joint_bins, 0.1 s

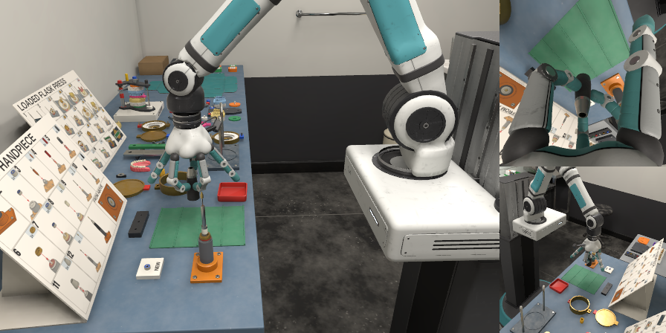R joints 9 18 117 1 45 -100, 519 -69 125, 1 1 -100, -1 100 1, 19, tips 0 -17 133, 100 -33 140, 11 14 133, -10 15 133, -99 -32 141. Torso joints 695. Base. Camera 392 720 558, -1 -90 -44, -100 1 -1

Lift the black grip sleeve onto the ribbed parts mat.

134 137 124 128 123 122 8 128 128 128 128 128 128 128 128 128 128 128 128 128 128 128 128 128 128 128
